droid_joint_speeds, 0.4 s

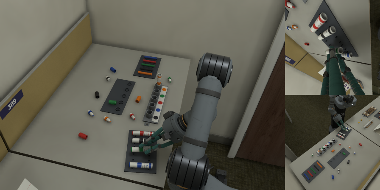R joints 4 68 39 134 50 53 -98, 459 -152 808, 54 40 -74, -55 -49 -67, 25. Torso joints 673. Base. Camera 71 421 1705, 44 -61 -66, -79 -61 3

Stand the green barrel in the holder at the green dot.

[0.19, -0.83, -0.31, -0.78, -0.91, -0.22, 1.10, 0.83, 0.000, 0.000, 0.000, 0.000]
